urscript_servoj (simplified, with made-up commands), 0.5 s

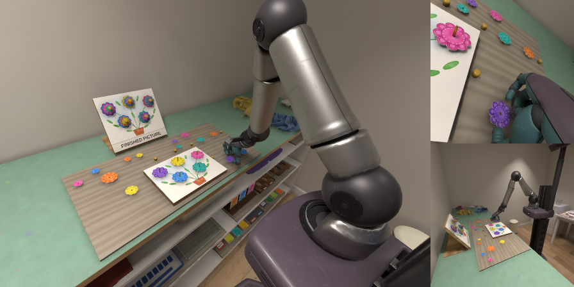R joints -6 47 -24 118 -42 -27 44, 519 -77 11, 0 0 -100, 100 -6 0, 30, tips 16 16 107, 16 78 107, 6 43 74, -10 40 66, -21 39 60. Torso joints 743. Base. Camera -3 366 542, 69 -47 -56, -51 -86 9
servoj([-0.1124, 0.8172, -0.4113, 2.0512, -0.7326, -0.4681, 0.7665])
rq_move(175)
set_thumb([0.016, 0.016, 0.107])
set_index([0.016, 0.078, 0.107])
set_middle([0.006, 0.043, 0.074])
set_ring([-0.010, 0.040, 0.066])
set_little([-0.021, 0.039, 0.060])
set_torso([0.743])
set_base([0.000, 0.000, 0.0000])

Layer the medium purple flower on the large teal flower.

servoj([-0.1160, 0.8309, -0.4158, 2.0495, -0.7191, -0.4797, 0.7586])
rq_move(194)
set_thumb([0.017, 0.021, 0.107])
set_index([0.017, 0.074, 0.108])
set_ring([-0.010, 0.040, 0.065])
set_little([-0.021, 0.040, 0.060])
